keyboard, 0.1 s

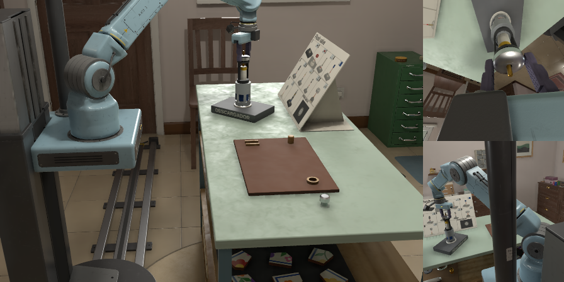R 128 392 1743, -1 100 0, -59 0 -81, 47. Base. Camera 612, 0 39 92, 100 1 0

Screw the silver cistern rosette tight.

> d1 s1 e3 x1
